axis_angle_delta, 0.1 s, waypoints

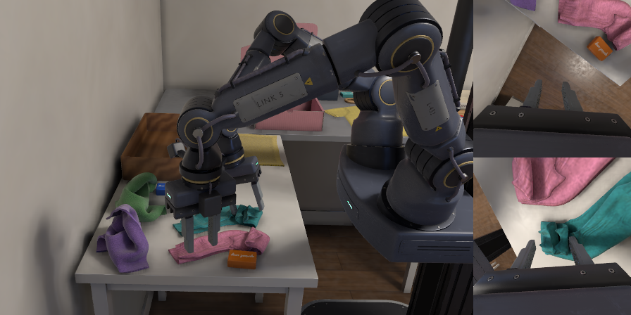R 430 50 808, -32 9 -94, 91 -23 -34, 60. L 526 336 911, 0 0 -100, -88 -48 0, 35. Base. Camera 489 971 1371, -3 -91 -42, -100 2 3

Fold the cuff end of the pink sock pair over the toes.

right position: 0.1 0.0 -0.1; rotation: -0.26 -0.97 0.00 13.0; gripper: 6.0
left position: 0.0 0.1 -0.1; rotation: -0.56 0.41 0.72 0.5
base: 0.0 0.0 0.0
